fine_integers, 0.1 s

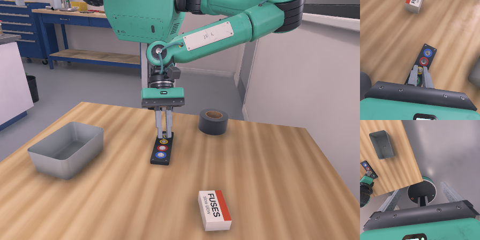R 574 -66 326, 0 0 -100, 0 -100 0, 110. L 612 307 35, 45 25 -86, 50 -86 1, 13. Camera 1092 480 353, -85 -23 -47, -29 95 6
57433,-6596,32609,31400,-7,-34,11000,61194,30707,3516,-28052,-7603,-7822,1283

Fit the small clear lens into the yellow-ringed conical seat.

57437,-6585,32605,31408,-7,-19,11000,61107,30683,3296,-28056,-7604,-7822,1041
